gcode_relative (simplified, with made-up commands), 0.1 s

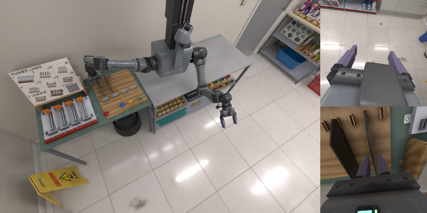R -161 -692 946, 0 0 -100, 20 -98 0, 24. L 674 220 1087, 78 0 -62, 0 -100 0, 94. Base. Camera 879 -460 2075, -46 20 -87, 34 94 4

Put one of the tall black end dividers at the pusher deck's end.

T1 G91 G1 X0.1 Y-0.3 Z-3.7
